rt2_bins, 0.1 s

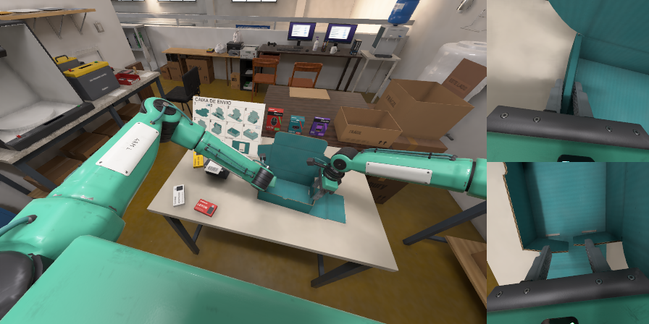R 588 -195 81, 0 15 -99, 100 -2 0, 55. L 618 37 48, 58 -2 -81, -3 -100 0, 17. Base. Camera 132 18 682, 67 16 -73, 24 -97 0

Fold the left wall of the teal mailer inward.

0 128 128 128 128 128 128 126 128 128 128 128 128 128 232 128 128 128
